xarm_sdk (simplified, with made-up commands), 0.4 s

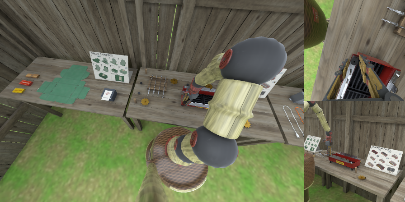R 389 -194 132, 0 0 -100, 100 3 0, 36. Base. Camera 39 177 922, 46 -9 -88, -18 -98 0
arm.set_servo_cartesian([389.5, -194.2, 132.2, 180.0, -0.1, 92.0])
arm.set_gripper_position(232)
base.move(0.0, 0.0, 0.0)

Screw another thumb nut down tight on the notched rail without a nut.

arm.set_servo_cartesian([395.7, -184.8, 162.6, 180.0, -0.1, 92.0])
